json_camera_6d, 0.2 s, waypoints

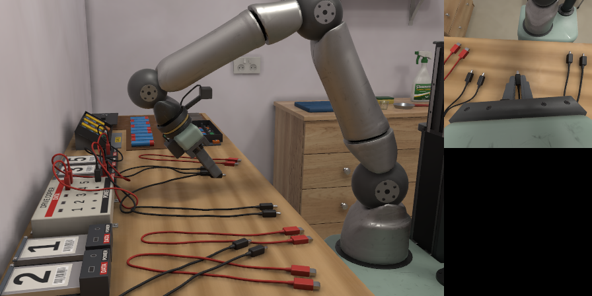R -19 46 978, 56 72 41, 36 24 -90, 11. Camera 335, 0 -97 -25
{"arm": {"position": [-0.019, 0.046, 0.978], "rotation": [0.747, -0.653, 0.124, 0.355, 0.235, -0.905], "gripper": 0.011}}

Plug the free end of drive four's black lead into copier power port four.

{"arm": {"position": [-0.036, 0.031, 0.961], "rotation": [0.830, -0.531, 0.169, 0.337, 0.237, -0.911], "gripper": 0.000}}
